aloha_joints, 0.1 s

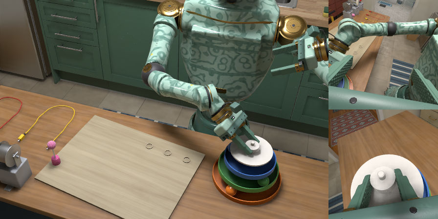R joints 80 1 -62 70 -123 61 -31, 598 172 152, 26 79 -56, 95 -31 0, 42. L joints 64 47 -4 115 -95 114 -55, 399 199 347, 3 -90 -44, -100 -4 1, 110. Torso joints 273. Camera 1498 161 1043, -72 -22 -65, -29 96 -1
[1.118, 0.819, -0.065, 2.013, -1.661, 1.993, -0.968, 1.00, 1.404, 0.016, -1.088, 1.227, -2.151, 1.066, -0.536, 0.39, 0.273]

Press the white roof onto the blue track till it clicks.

[1.119, 0.819, -0.063, 2.017, -1.660, 1.993, -0.963, 1.00, 1.430, 0.014, -1.089, 1.227, -2.143, 1.095, -0.529, 0.29, 0.273]
